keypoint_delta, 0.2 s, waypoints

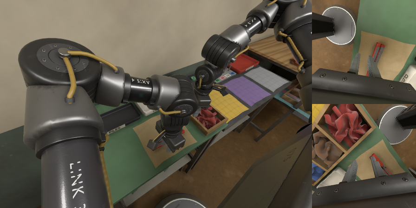R 196 483 411, 0 100 0, 7 1 -100, 39. L 66 522 251, 0 100 0, -53 0 85, 22. Base. Camera 615, 3 74 67, 100 -5 0

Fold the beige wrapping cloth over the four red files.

R500521477495500492509499503 L493512495501500500501500500 B500500500
